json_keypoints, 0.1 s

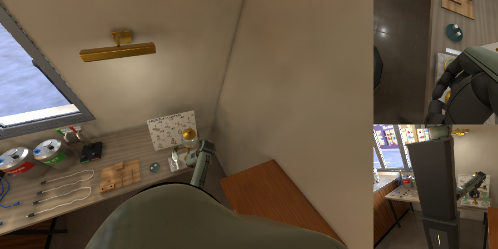R 397 -193 183, -14 -30 -94, 44 83 -33, 0, tips 23 41 129, 25 66 131, 8 54 76, -13 51 67. Base. Head -18 50. Camera 103 -24 1042, 61 -20 -77, -31 -95 0
{"arm": {"points": [413.8, -156.5, 296.6, 392.7, -201.2, 186.8, 401.5, -184.5, 180.1], "thumb": [22.6, 41.3, 128.8], "index": [25.2, 65.8, 131.2], "middle": [8.2, 53.9, 76.0], "ring": [-13.4, 51.2, 67.3]}, "base": [0.0, 0.0, 0.000], "head": [-0.316, 0.872]}

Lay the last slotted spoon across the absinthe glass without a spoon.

{"arm": {"points": [421.2, -185.7, 288.3, 408.9, -230.8, 177.3, 415.2, -212.2, 171.0], "thumb": [23.5, 46.2, 126.6], "index": [25.7, 62.1, 128.6], "middle": [8.2, 53.9, 75.9]}, "base": [-0.1, 0.0, 0.000], "head": [-0.317, 0.874]}
